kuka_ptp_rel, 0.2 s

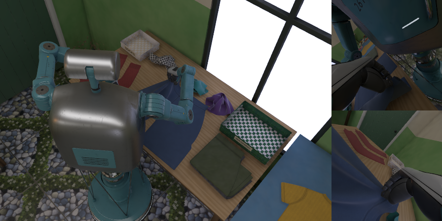R joints 26 29 -3 85 56 -72 -42, 532 -306 108, 8 6 -100, 75 65 10, 0, tips 16 43 122, 20 57 125, 5 58 124. L joints 93 21 -107 113 110 -47 -51, 274 -17 187, 0 0 -100, 64 77 0, 0, tips 17 -44 123, 22 -57 125, 4 -52 123. Torso joints 363. Base. Camera -716 -322 1538, 58 2 -82, 7 -100 3

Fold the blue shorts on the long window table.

R: PTP_REL {A1 0.61, A2 -0.14, A3 0.35, A4 -2.15, A5 1.08, A6 0.87, A7 -1.92}
L: PTP_REL {A1 -0.47, A2 -1.58, A3 0.84, A4 -1.97, A5 1.07, A6 -1.35, A7 -1.70}
L: GRIP(0.1)
